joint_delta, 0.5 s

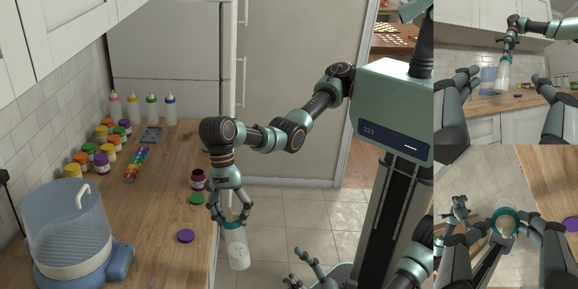R joints 68 -5 51 19 -111 81, 692 -107 1097, 9 35 -93, 38 -88 -29, 40, tips 0 -31 145, 12 26 146, -12 27 146. L joints 27 -1 45 130 -80 -37, 616 52 1007, 36 -75 55, -87 -48 -10, 89, tips 0 54 145, 12 -52 147, -12 -52 147. Torso joints 735. Camera 1188 428 1753, -55 -66 -51, -77 64 0

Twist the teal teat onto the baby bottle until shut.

R450598625388477548485t500524492i500481494m500481494 L481465536345624572501t500500500i500499500m500500500
